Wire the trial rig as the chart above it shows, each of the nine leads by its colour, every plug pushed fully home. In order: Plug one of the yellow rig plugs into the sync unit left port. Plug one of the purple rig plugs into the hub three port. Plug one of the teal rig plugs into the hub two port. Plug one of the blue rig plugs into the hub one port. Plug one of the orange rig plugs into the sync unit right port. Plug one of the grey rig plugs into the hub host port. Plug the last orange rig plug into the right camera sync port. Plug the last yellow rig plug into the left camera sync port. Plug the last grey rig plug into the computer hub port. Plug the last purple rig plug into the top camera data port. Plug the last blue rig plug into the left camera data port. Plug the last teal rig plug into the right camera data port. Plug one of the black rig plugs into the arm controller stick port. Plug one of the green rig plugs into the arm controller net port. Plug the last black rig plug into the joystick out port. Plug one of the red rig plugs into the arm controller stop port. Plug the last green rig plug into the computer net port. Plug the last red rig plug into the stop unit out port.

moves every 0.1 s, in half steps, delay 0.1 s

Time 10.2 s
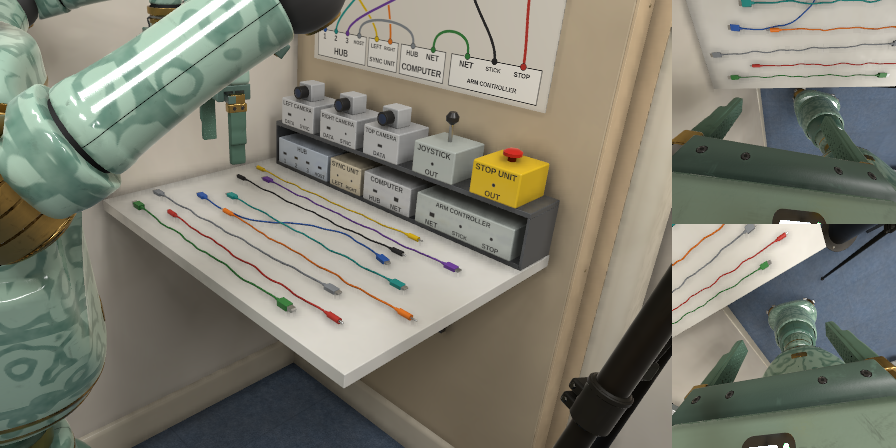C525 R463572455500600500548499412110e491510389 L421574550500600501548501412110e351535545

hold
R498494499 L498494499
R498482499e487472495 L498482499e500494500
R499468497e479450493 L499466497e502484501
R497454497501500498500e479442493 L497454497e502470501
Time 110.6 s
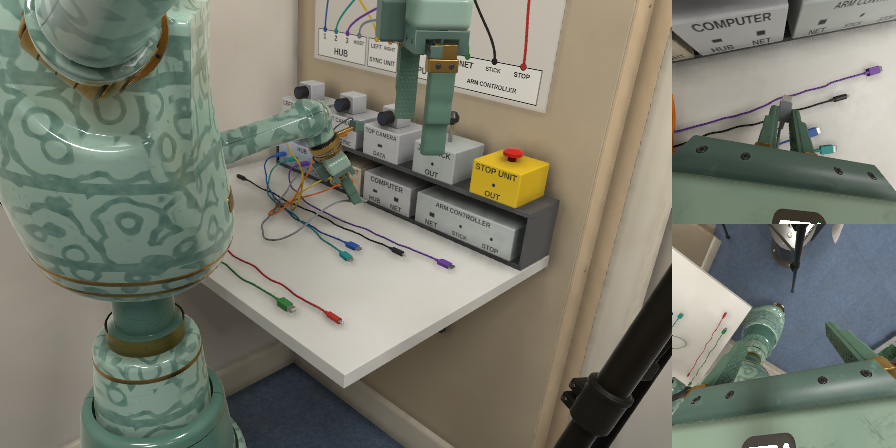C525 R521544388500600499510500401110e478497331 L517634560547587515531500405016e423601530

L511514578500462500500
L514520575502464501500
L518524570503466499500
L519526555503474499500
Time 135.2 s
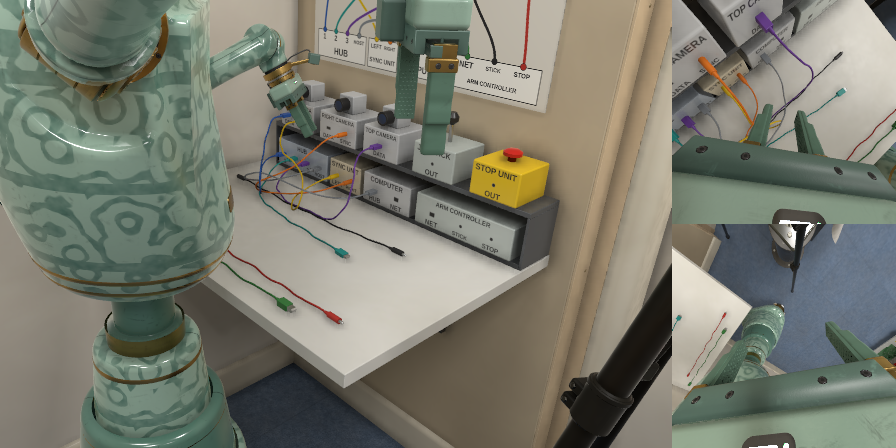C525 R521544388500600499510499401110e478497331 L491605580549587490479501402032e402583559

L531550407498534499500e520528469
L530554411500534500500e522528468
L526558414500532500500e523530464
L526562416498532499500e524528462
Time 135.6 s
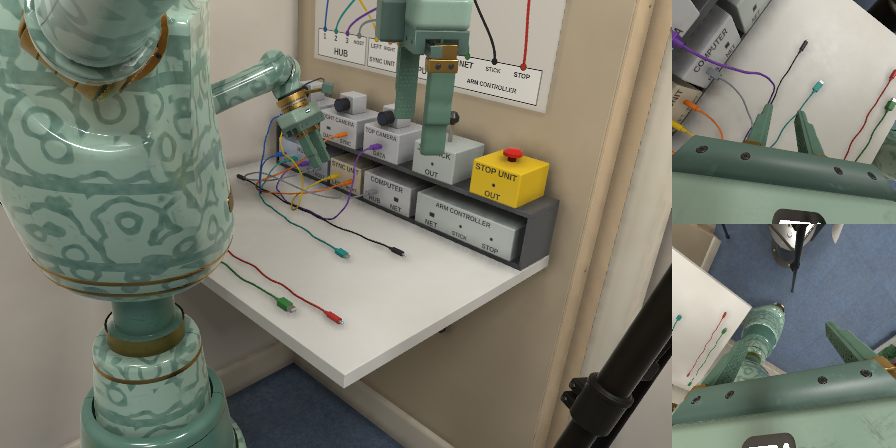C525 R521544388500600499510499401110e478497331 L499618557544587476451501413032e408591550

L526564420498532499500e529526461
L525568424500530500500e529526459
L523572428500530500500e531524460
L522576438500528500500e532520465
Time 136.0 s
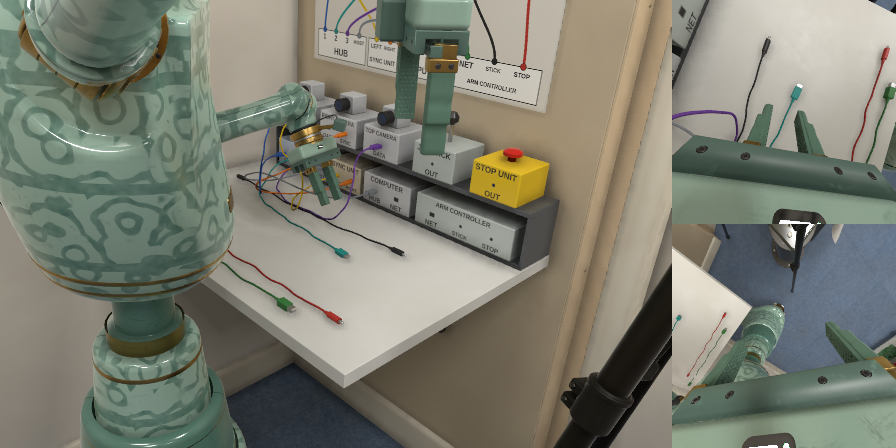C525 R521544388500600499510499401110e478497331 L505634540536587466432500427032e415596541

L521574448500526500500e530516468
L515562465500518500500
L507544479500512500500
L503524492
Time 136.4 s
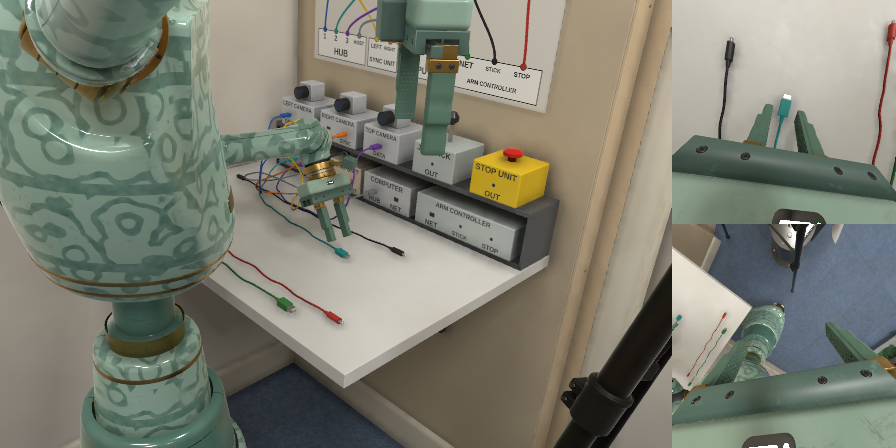C525 R521544388500600499510499401110e478497331 L508648532530587460421500439032e421599536

hold
hold
hold
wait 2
L501508498
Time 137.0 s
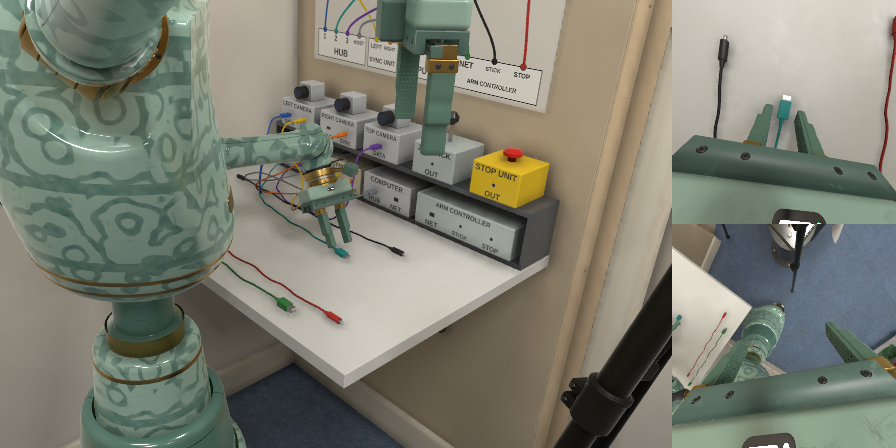C525 R521544388500600499510499401110e478497331 L508649532530587460421500439032e421599536

L503518497
L503518497
L503512499
L502508501
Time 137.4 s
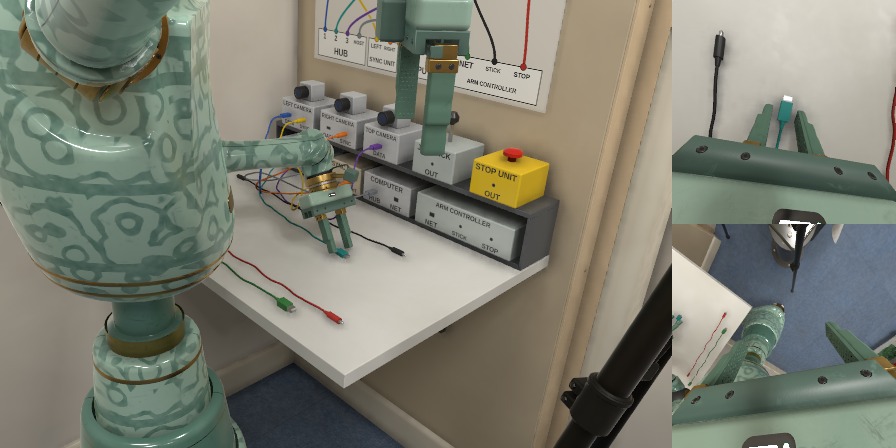C525 R521544388500600499510500401110e478497331 L509652531530587460421500439032e422599535

L500506500
hold
hold
hold
L500502500500500500468
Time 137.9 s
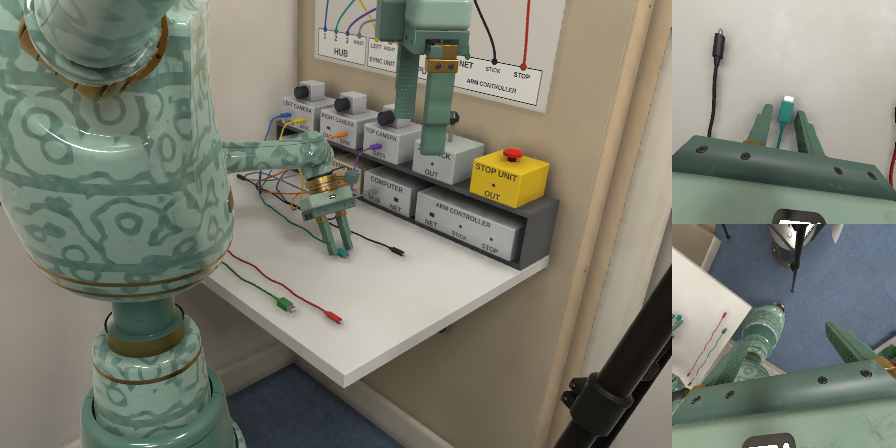C525 R521544388500600499510500401110e478497331 L509653531531587460421500439032e422599535

hold
hold
hold
hold
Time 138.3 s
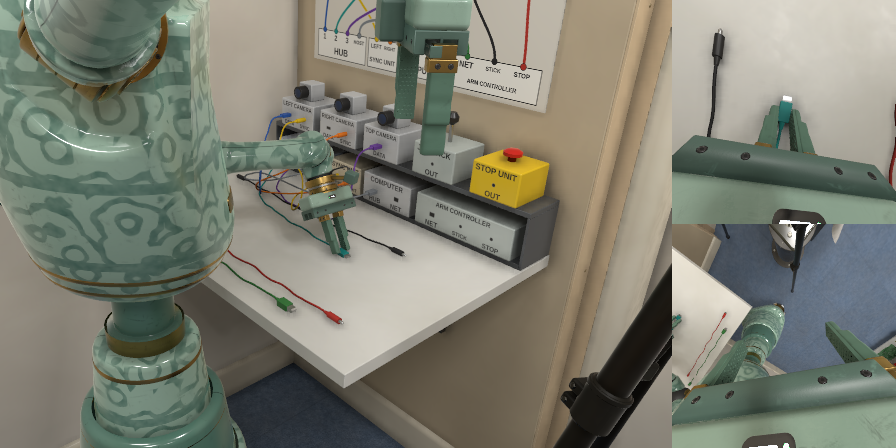C525 R521544388500600499510500401110e478497331 L509653531530587460421500439016e422599535

hold
L499476504500494500500
L497448508501486498500e484498498
L495424520501476498500e478496501
L491410531500468500500e477492511
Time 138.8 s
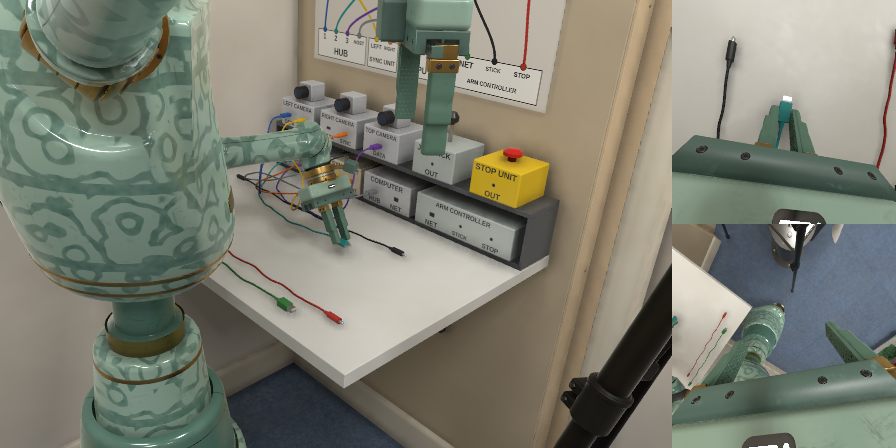C525 R521544388500600499510499401110e478497331 L509643533535586465428501431016e419599535

L489408543500466500500e479490522
L488414551498466499500e482488526
L488420557498464499500e486488529
L487424561500462500500e489486532
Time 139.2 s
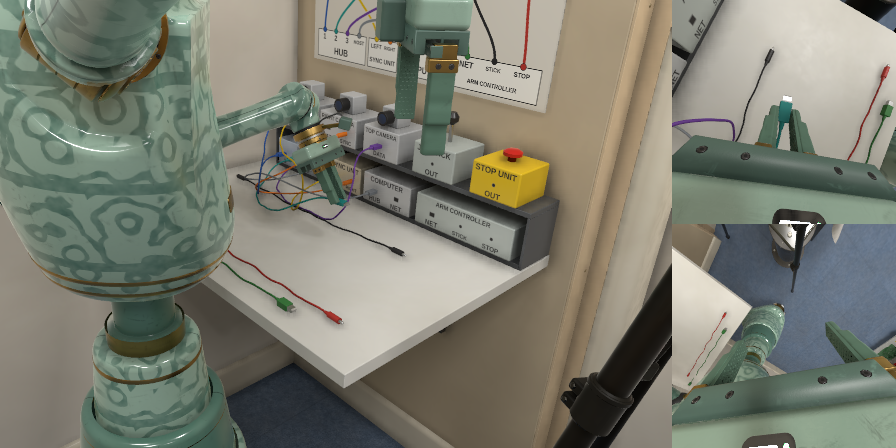C525 R521544388500600499510500401110e478497331 L506623544544586475449501414016e414597540

L486428565500462500500e491484537
L487432567500464500500e492482540
L487438574500464500500e496480541
L485442578500464500500e496478541
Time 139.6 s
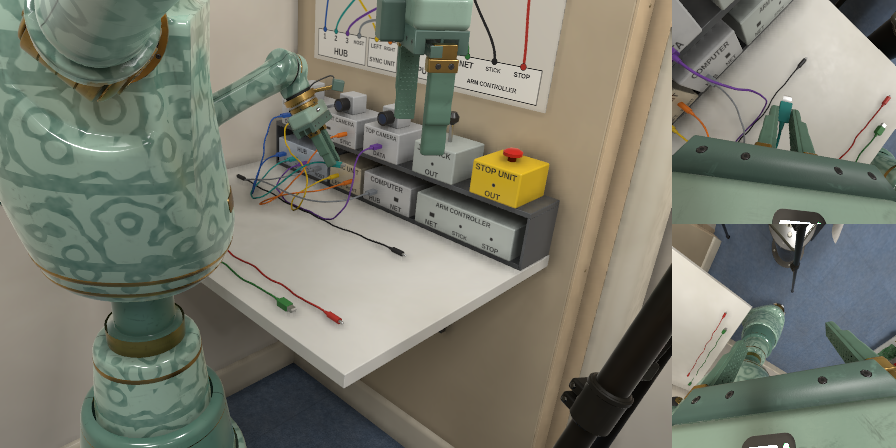C525 R521544388500600499510500401110e478497331 L503608559549586489476501403016e413593549

L485450579500464500500e497478539
L486458582500464500500e498480535
L484468586500464500500e499484527
L483476585500464500500e500488519
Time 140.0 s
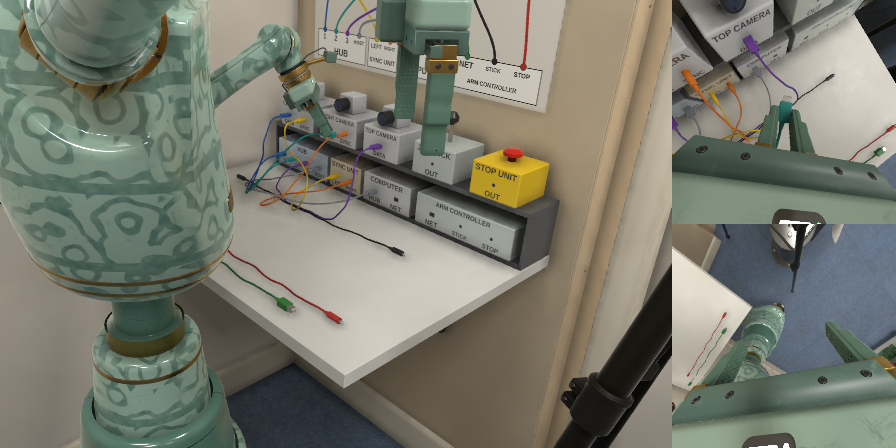C525 R521544388500600499510500401110e478497331 L500599577551586502503501400016e412588556

L481490584500462500500e501496509
L478502581500462500500e502502501
L478514575502462501500e505506493
L477522572502464501500e507510487
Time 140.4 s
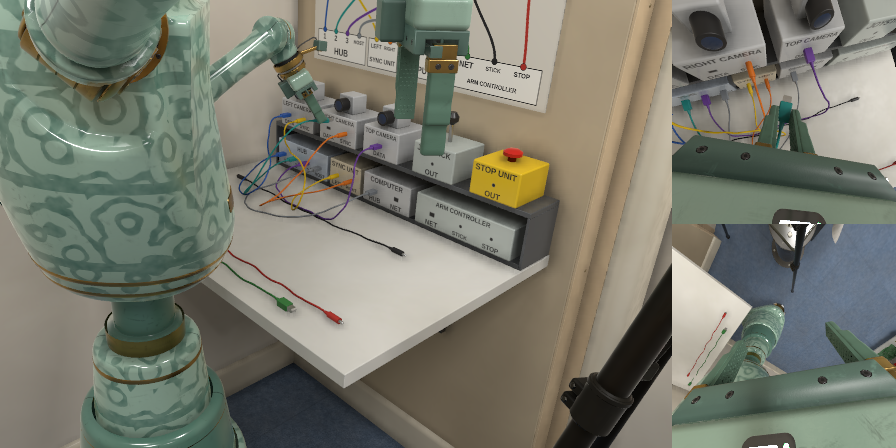C525 R521544388500600499510500401110e478497331 L495599595548586516531500405016e413588557

L477530570500464500500e512512485
L480538567499462502500
L487542566501462503500
L497544563502466501500
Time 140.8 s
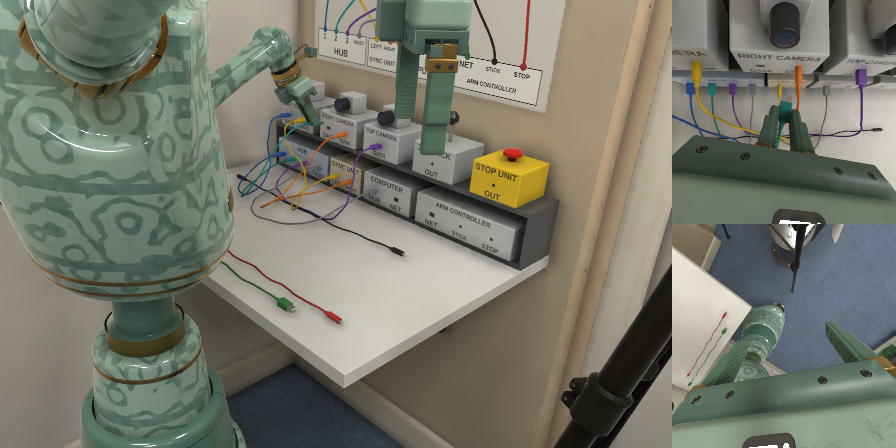C525 R521544388500600499510500401110e478497331 L491607611541587528557500418016e416590555

L505536551502474501500
L511526536502482501500
L512516521
L511506512500498500500
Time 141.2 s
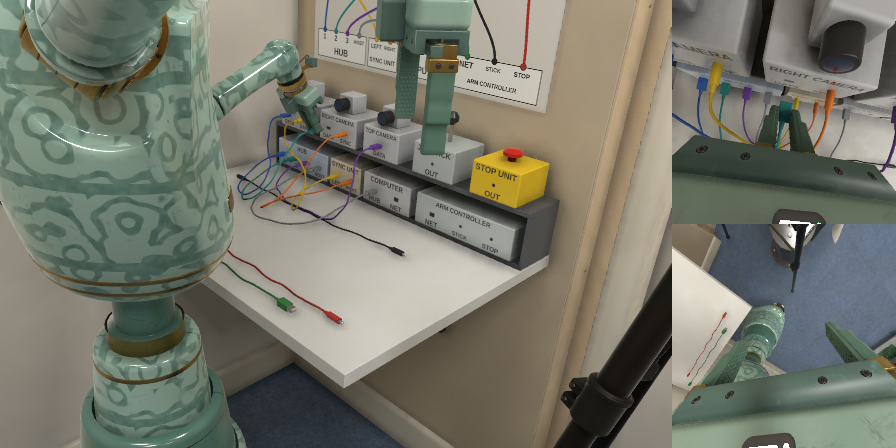C525 R521544388500600499510499401110e478497331 L493613619536587534568500427016e421590556

hold
L502500501
hold
hold
L505498504
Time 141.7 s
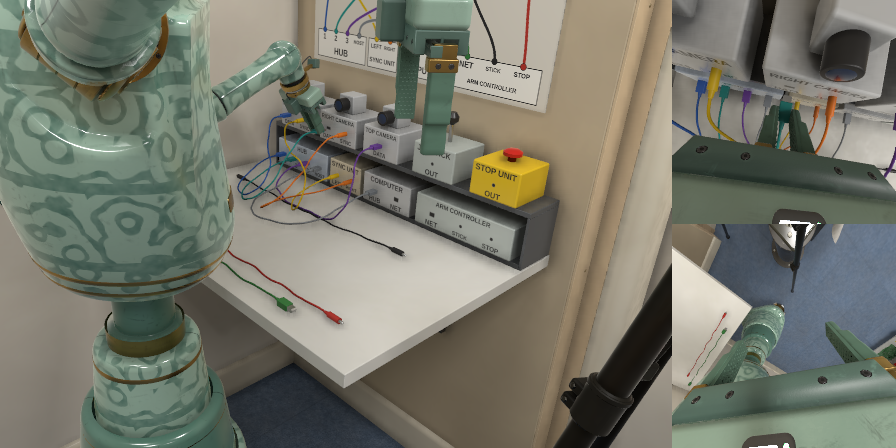C525 R521544388500600499510499401110e478497331 L494613620536587534568500427016e422590557

L509498510
L511498510
L509500510
L509498510
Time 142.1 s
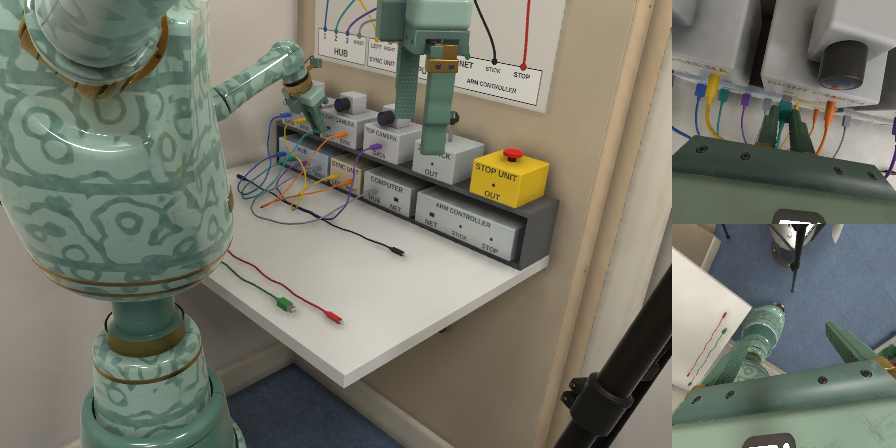C525 R521544388500600499510499401110e478497331 L496613622536587533568500427016e424589559

L509498510
L511500510
L512500513
L514500514
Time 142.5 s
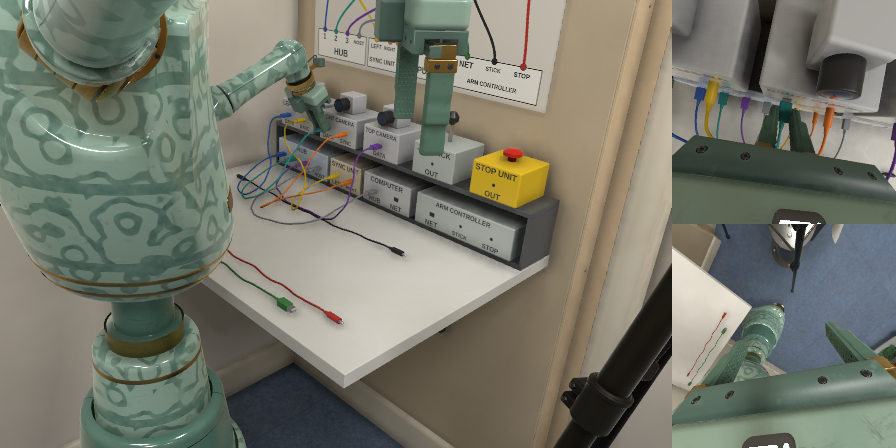C525 R521544388500600500511500401110e478497331 L497613623536587533568500427016e426588560

L516500516
hold
L512500513
hold
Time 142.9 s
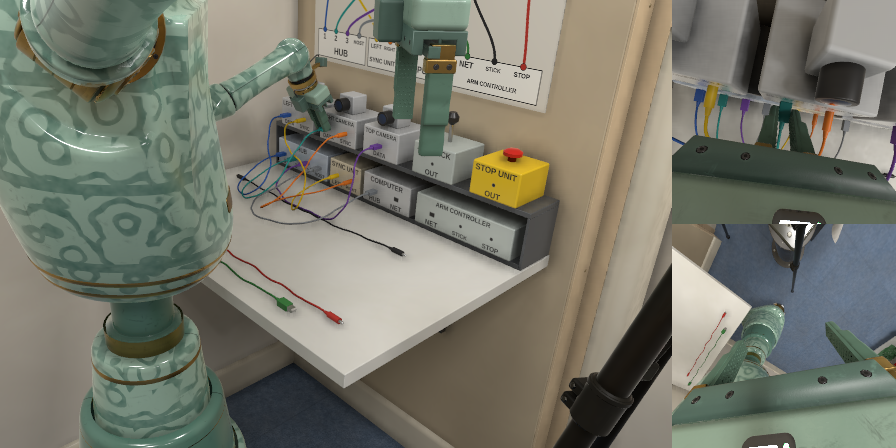C525 R520544388500600500511500401110e478497331 L498613624535588532568500426016e427588561

hold
L504500506
L498500499503498497516
L497500497
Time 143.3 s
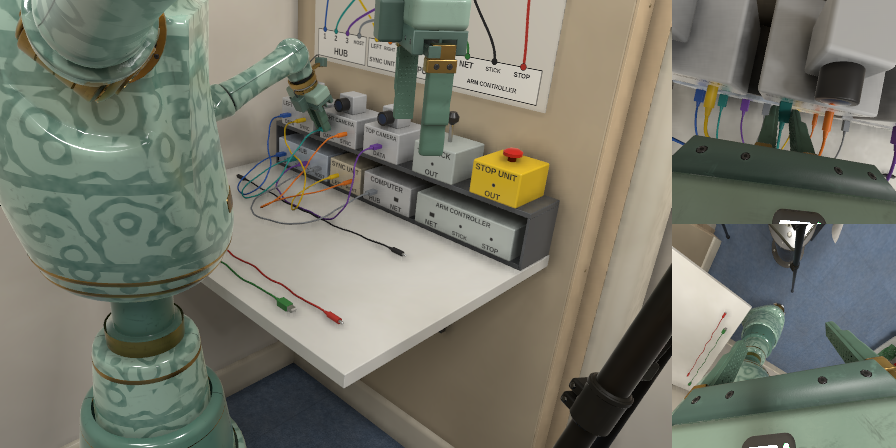C525 R521544388500600499510499401110e478497331 L498613624535587533568500427016e426588560

hold
hold
hold
hold
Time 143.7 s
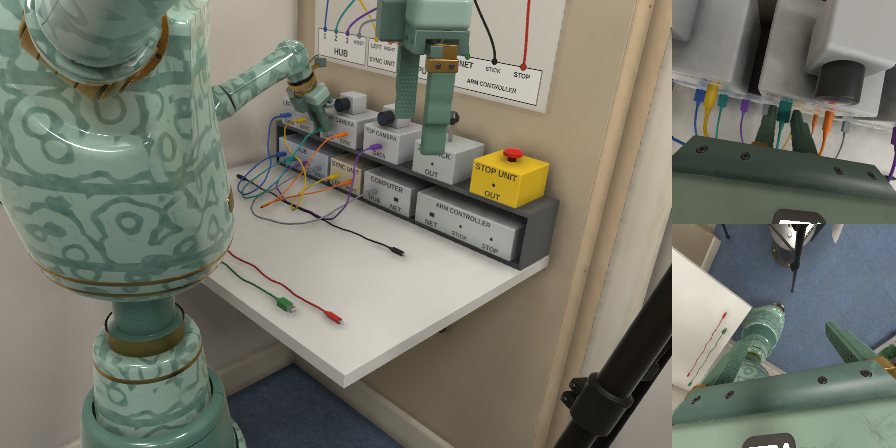C525 R521544388500600499510499401110e478497331 L497613624536587534568500427032e426588560

hold
hold
L493478491501508498500
L484454479503516497500
L482448468503524497500e473498497
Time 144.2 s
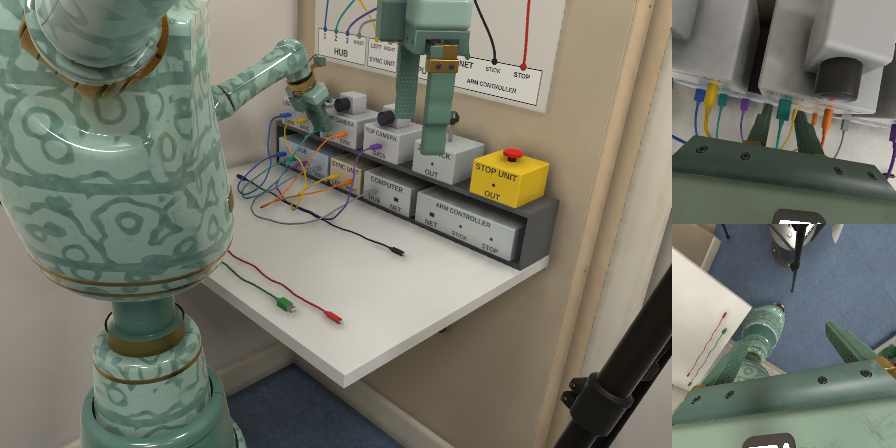C525 R521544388500600499510499401110e478497331 L496610622538586533565500424032e423588560

L483454458503530497497
L491468454504534495500
L497482454502536494500
L501492454501538496500
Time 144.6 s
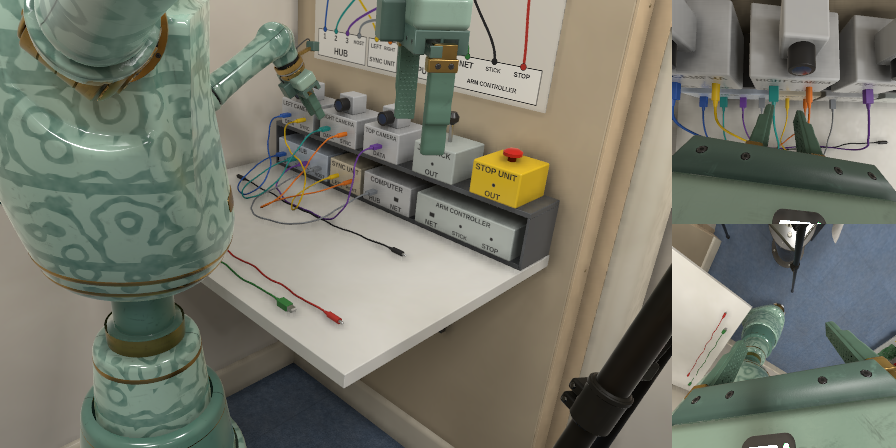C525 R521544388500600499510500401110e478497331 L493601613547584526546501411029e416588558

L505496451501538498500
L507500450500536500500
L508502448499536502500e492500499
L510502448499536502500
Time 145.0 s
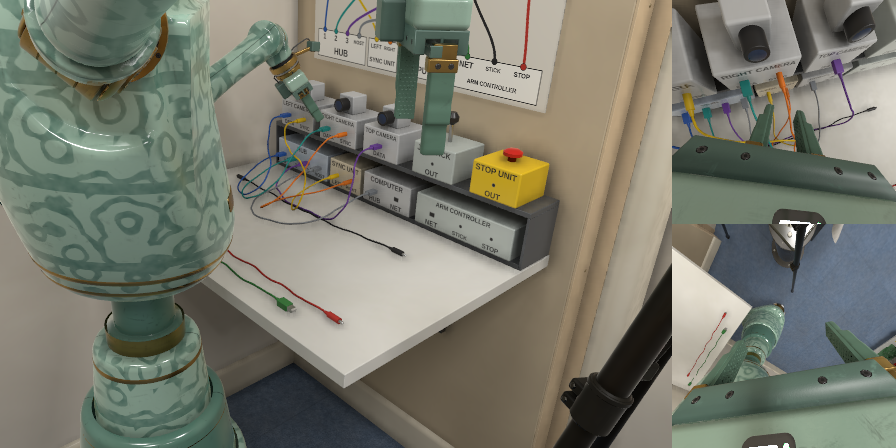C525 R521544388500600499510499401110e478497331 L495601602553584512520501402029e413588557

L509502450499536504500
L507504451498536506500
L507506451498536506500
L505508451499536504500
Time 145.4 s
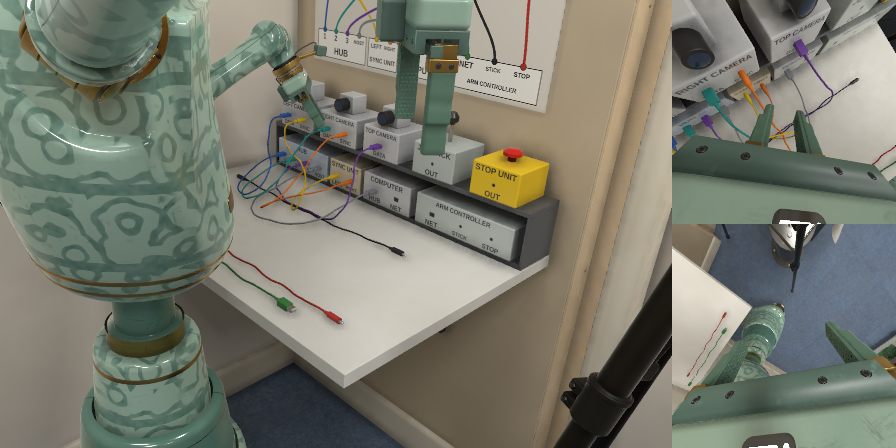C525 R521544388500600499510499401110e478497331 L496602591552585497493501400029e411585560

L502514452499534504500e501500498
L500516458499526502500
L501516466499518502500
L500510481
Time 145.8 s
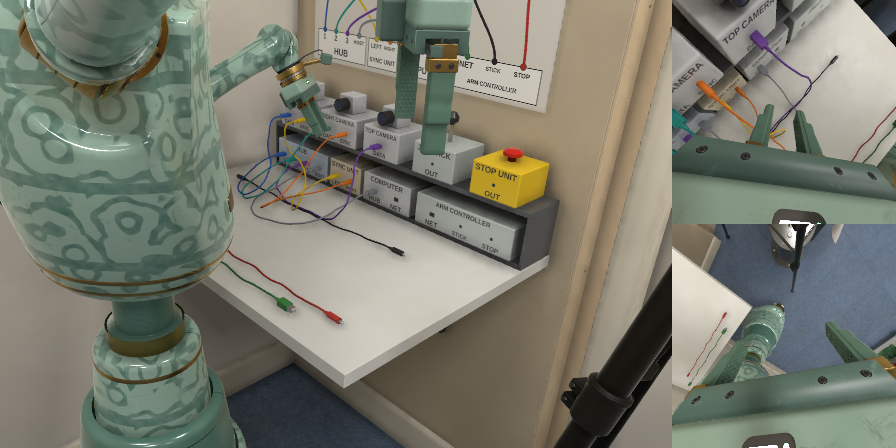C525 R521544388500600499510499401110e478497331 L497605581548586486470500404029e411586559

L499502496500502500500
hold
hold
hold
B500499499
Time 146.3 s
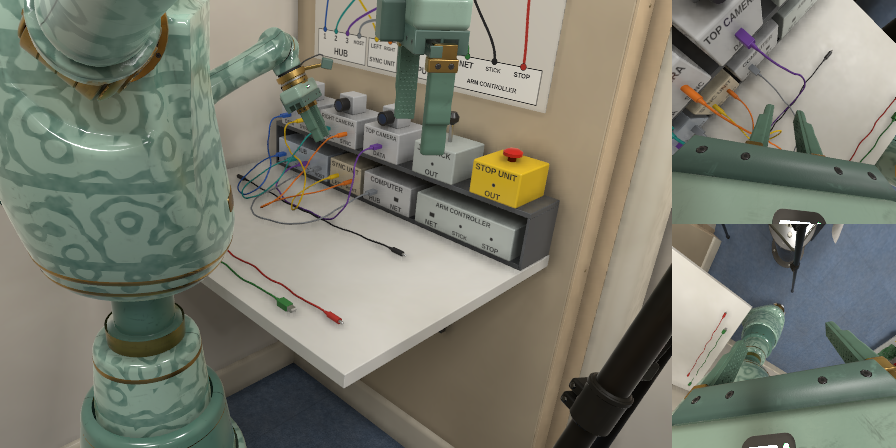C525 R521544388500600499510499401110e478497331 L497606580547587484468500405029e411586559

B503495490
B508487474
B512478458
B515470446
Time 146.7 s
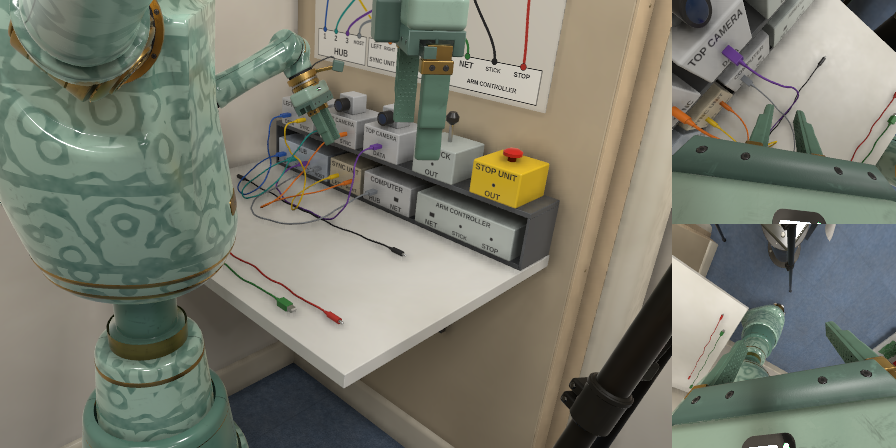C525 R519544377500600499503499400110e472497322 L510606570546586480461500408029e422586555

B516466439
B516466438
B515470443
B513475454
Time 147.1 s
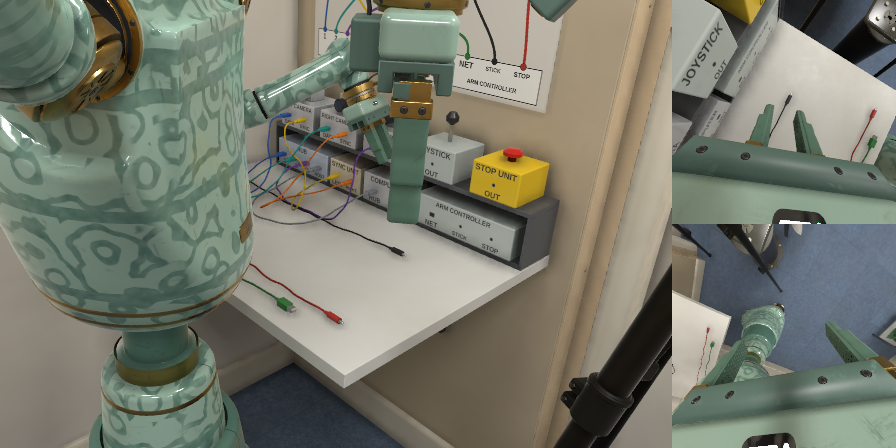C525 R511544346500600500485500401110e455497302 L537605538542587473445500416029e448586540

B509483469
B504493486
hold
hold
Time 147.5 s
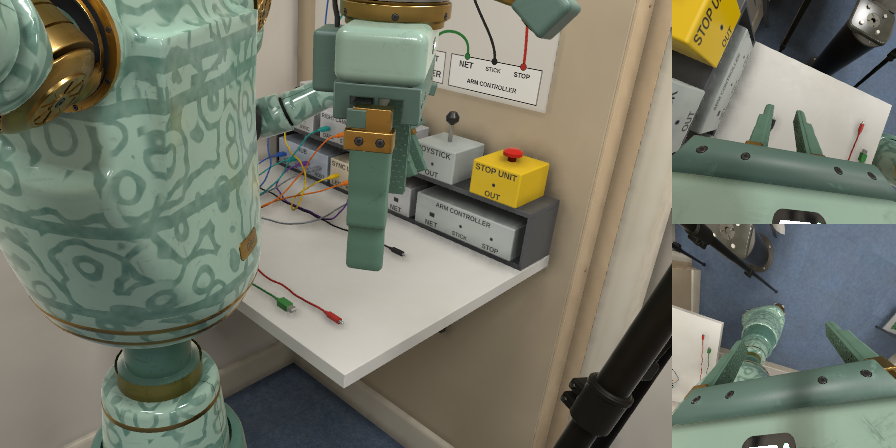C525 R508545337499600500479500402110e449497297 L545605527540587471440501420029e456586535

hold
hold
hold
hold
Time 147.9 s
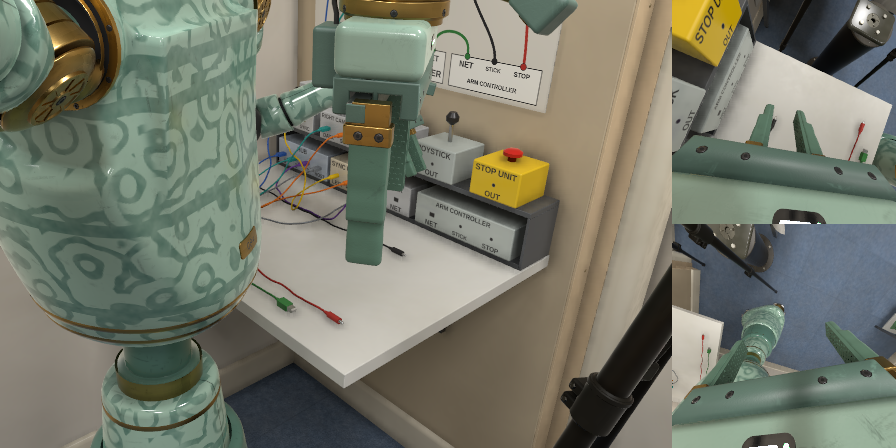C525 R508544338499600500479500402110e449497297 L545605527540587471440500420029e456586534

hold
hold
hold
L494524504502504501500
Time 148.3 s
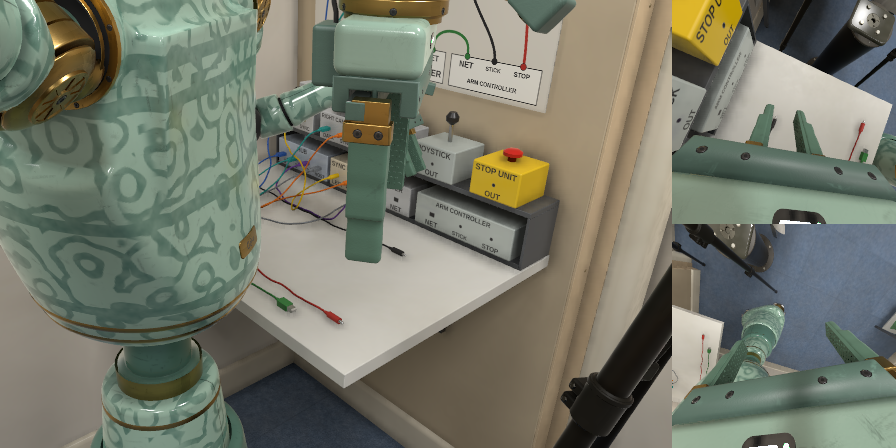C525 R508544338499600500479500402110e449497297 L544605528540587471441500420029e456586535

L488552511502506501500
L485576514502508501500e489528458
L481590517502510501500e491528452
L477592524500512500500e491522459
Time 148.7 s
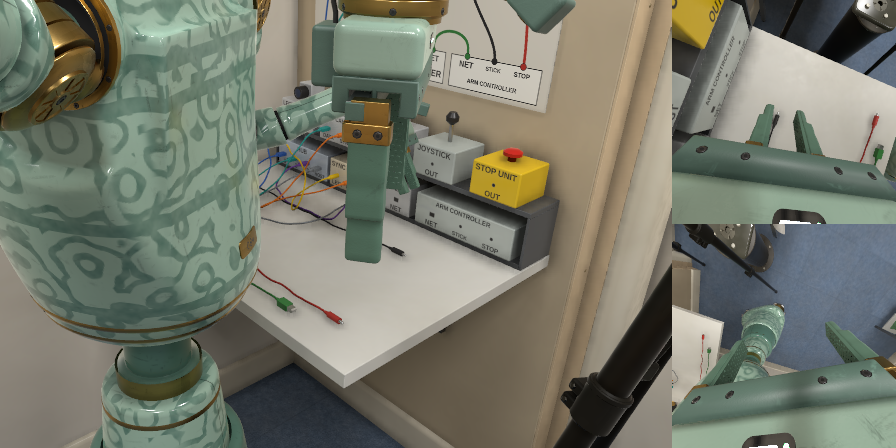C525 R508544338500600500479499402110e449497297 L541621531538587469435500424029e453591527

L473592529498514499500e493518466
L480592521498510499500e502518469
L490590511500506500500e511516470
L499572502e513512475
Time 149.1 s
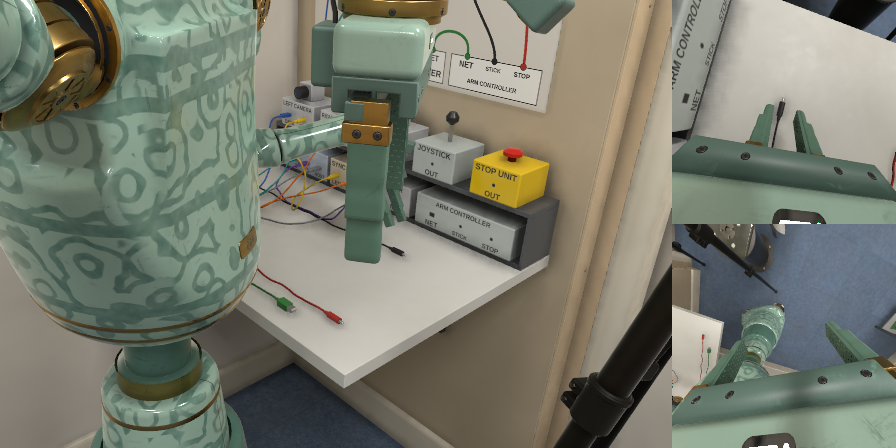C525 R508544338500600500479499402110e449497297 L537642535535587464429499430029e454595520

L503548497503502499500e513508481
L503524497
hold
hold
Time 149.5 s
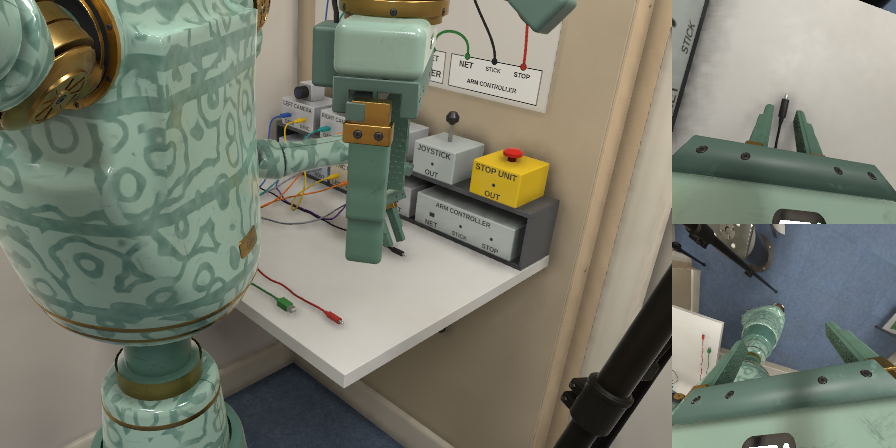C525 R508544338499600500479500402110e449497297 L538649534535587464428500430029e456596517

hold
L503508497500502500500
L506518496
L506518496500502500500
L503512497
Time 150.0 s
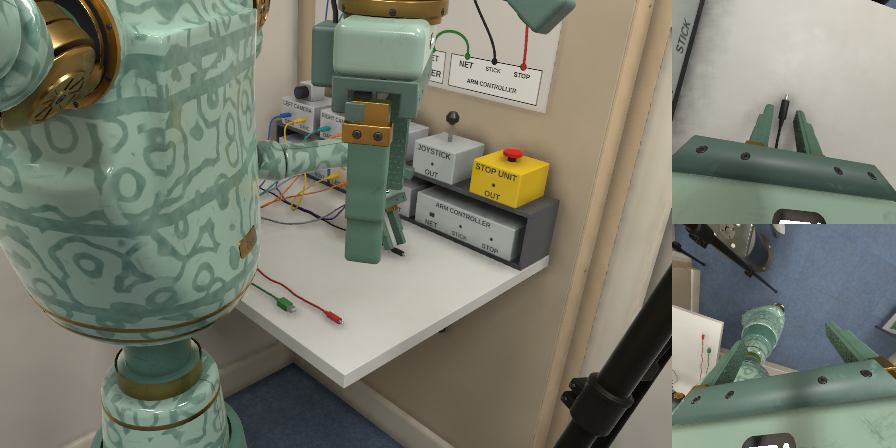C525 R508544338499600500479499402110e449497297 L539651533534587464427500431029e458596517

L503508499
L500506500
hold
hold
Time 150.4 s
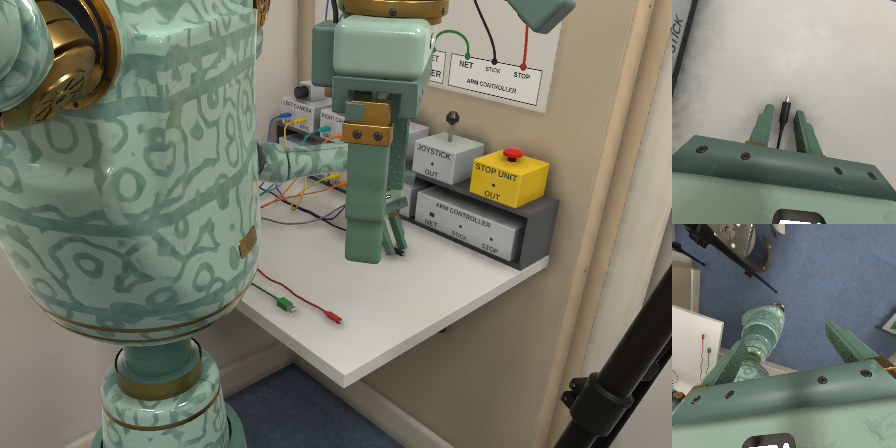C525 R508544338500600500479500402110e449497297 L539653533534587464427500432029e458596516

L500502500500500500471
hold
hold
hold
hold
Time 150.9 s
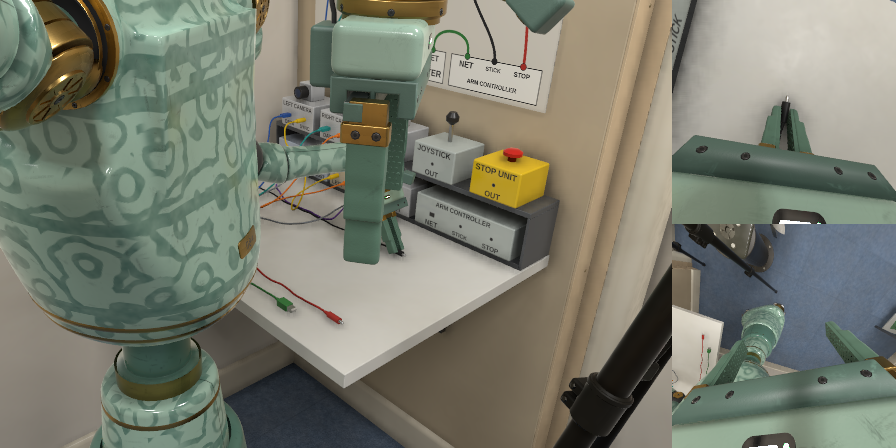C525 R508544338500600500479500402110e449497297 L539653533534587463427500432011e458596516

hold
L501476498
L503448491
L509428475498500499500e490496509
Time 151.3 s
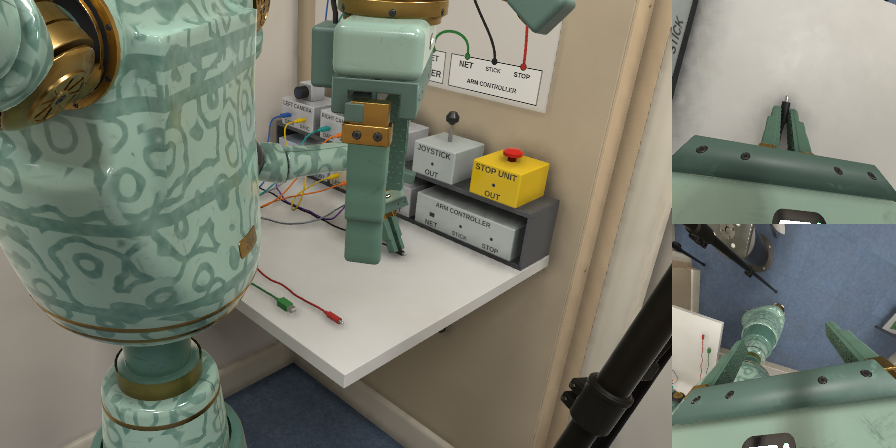C525 R508544338499600500479499402110e449497297 L539649533534587464427500431011e456596517

L513416458494502498500e495496509
L516416442e499496510
L520422433494504500500e504496512
L522424427e512496513
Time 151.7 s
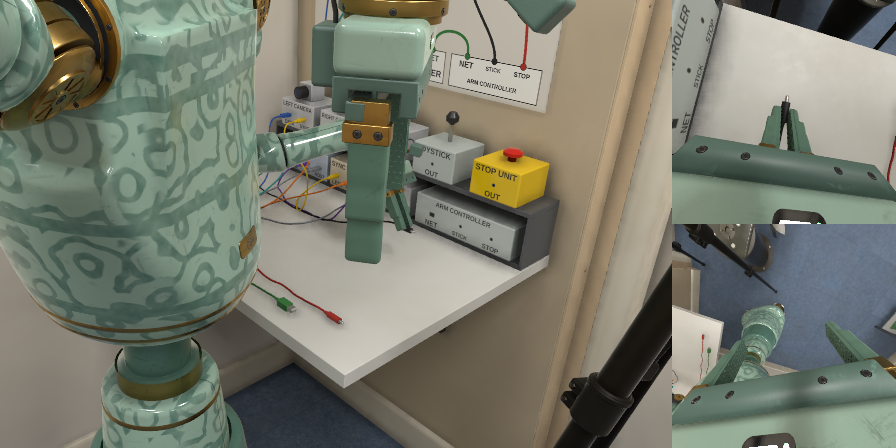C525 R508544338499600500479499402110e449497297 L542632523535586463427500432011e456595519

L524426426494502498500
L522428425
L522426425496502501500
L522428425496502501500e542490519
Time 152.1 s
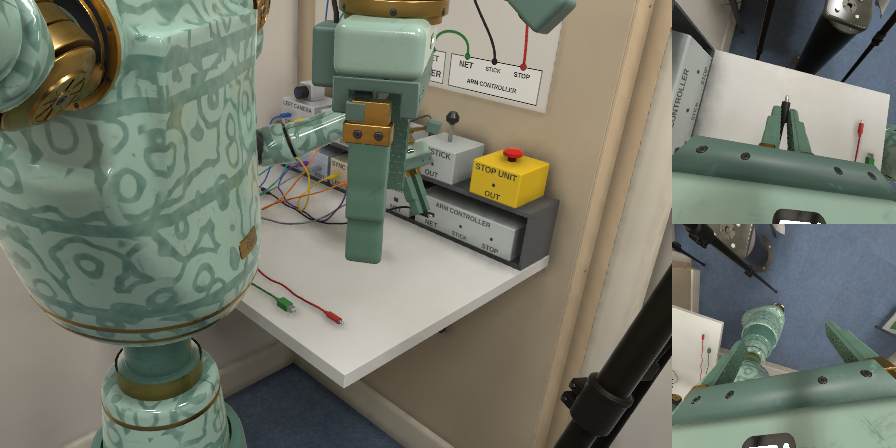C525 R508544338499600500479499402110e449497297 L547616507535585460426499432011e461593523

L523430423496500499500e551490512
L525432422e557488512
L525434422498498499500e564486510
L526438420496496499500e570486501
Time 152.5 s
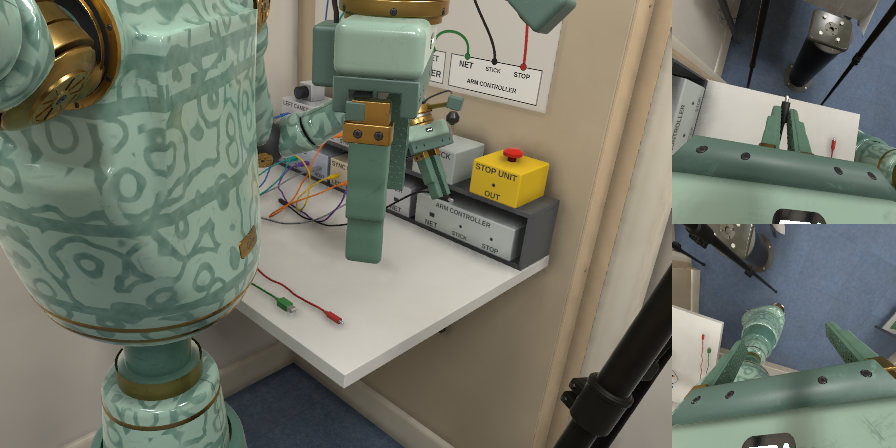C525 R508544338499600500479499402110e449497297 L553600490536584460427499432011e473591526

L527440416497494497500e575486493
L527442416499494497500e581484486
L527440416499494497500e584480479
L526440420499496497500e584474472
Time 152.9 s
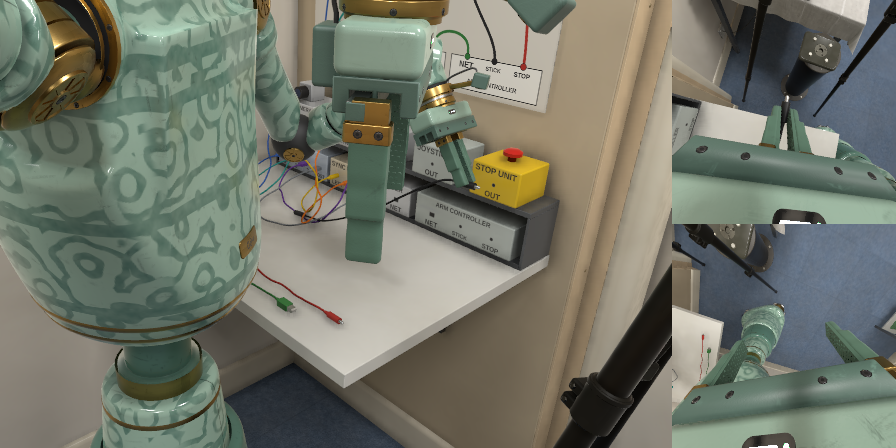C525 R508544338499600499479499402110e449497297 L559588472539583461430499428011e491586523

L522444427499496497500e579472469
L518454443
L511464462
L506480483498500499500
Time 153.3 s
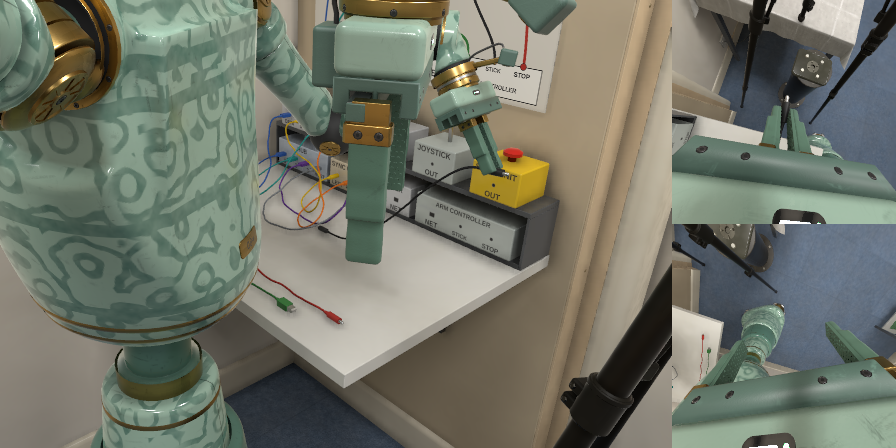C525 R508544338499600500479499402110e449497297 L563577458542583462432500426011e506580518

L501494496
hold
hold
hold
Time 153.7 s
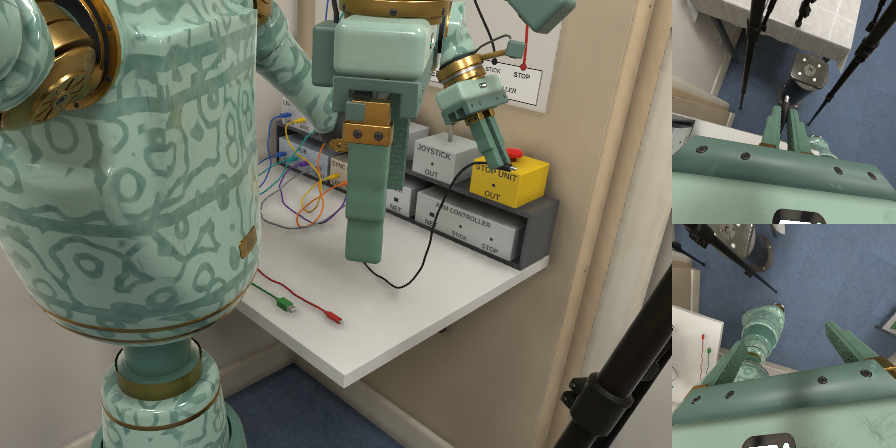C525 R508544338499600500479499402110e449497297 L564575457542582461432500426011e506580518

hold
hold
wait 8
L498500512502490501500
L498504525505480504500
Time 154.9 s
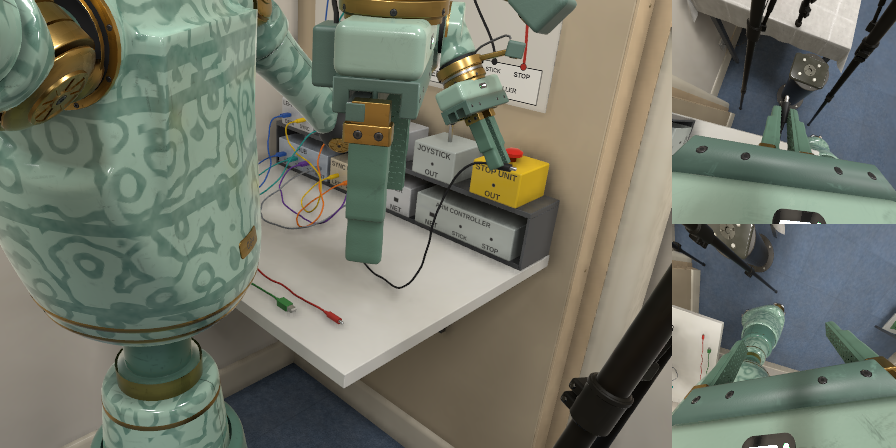C525 R508544338499600500479500402110e449497297 L564575457542582462433500426011e506580518

L496512537506474506500
L497522545506468506500e485498524
L495532549507466505500e474508518
L497538552505464504500e470510519
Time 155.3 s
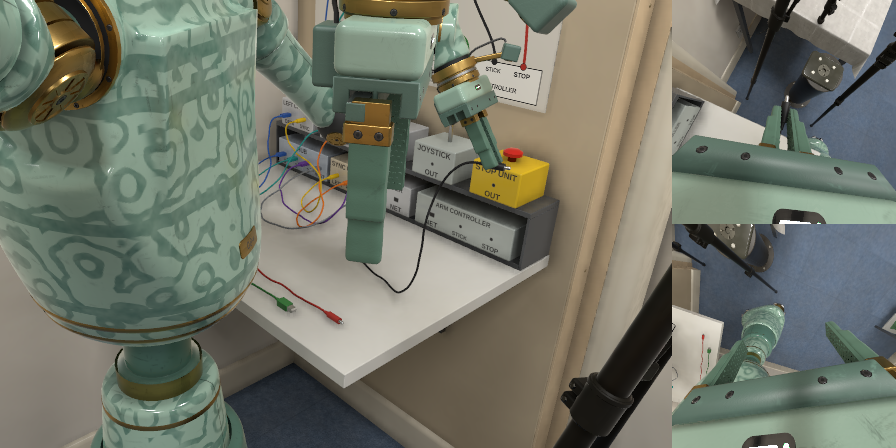C525 R508544338499600500479500402110e449497297 L563579465546585475451501413011e503579524

L498544552505462504500e464514517
L498550552503464503500e462518512
L499552557503464503500e456520510
L500554559504462501500e454518509
